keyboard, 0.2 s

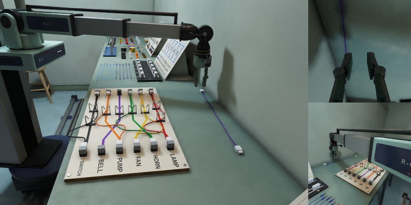R 233 331 899, 4 100 -3, -100 4 -6, 28. Camera 415, 2 44 90, 100 -4 0

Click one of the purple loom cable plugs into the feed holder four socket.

> d18 f12 w40 i1 e1
